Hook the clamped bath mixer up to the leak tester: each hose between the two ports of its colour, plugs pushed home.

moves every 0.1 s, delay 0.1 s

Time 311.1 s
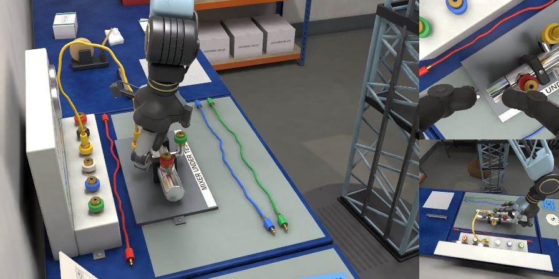C535 R470659463481598511535496594028t500474658i530623659m500525660r470625657e497515542

R490511465496524497500
R489513466496524497500
R489517467495523496500
R489520469494522496500
R488523475492521496500
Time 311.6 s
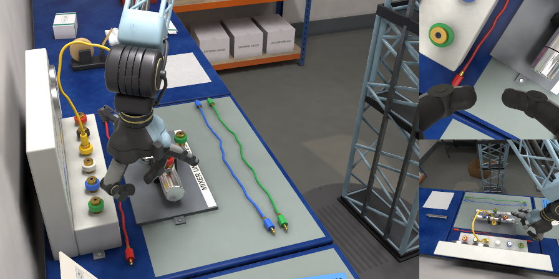C535 R465666444494599510572497570028t500474658i530623659m500525660r470625657e499532528

R489526479491518496500
R490531484491514497500
R492534488492511498500
R495532493494507500500
R497526497496503500500
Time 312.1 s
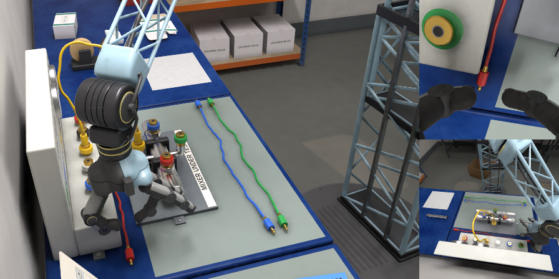C535 R460681434503600497590498544028t500474658i530623659m500525660r470625657e503551523

R499515500
R499505501499500501500
hold
hold
R501504499
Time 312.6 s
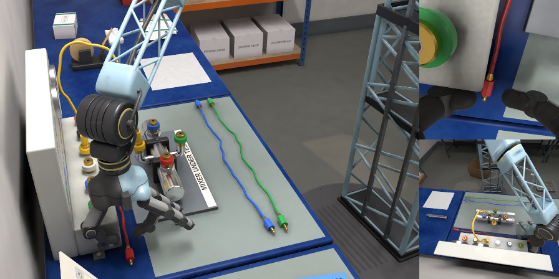C535 R459688433503600494591500542028t500474658i530623659m500525660r470625657e504557523

R501508498500501500500
R501511498
R500512498500501500500
R500514498500501500500
R501515498
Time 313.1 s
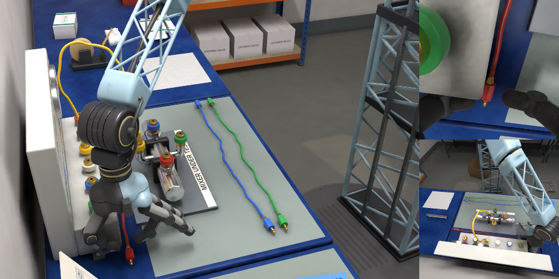C535 R459692432503600494591500540028t500474658i530623659m500525660r470625657e506561521

R501513499
R500510500
R500507500
R500504500
R500503500
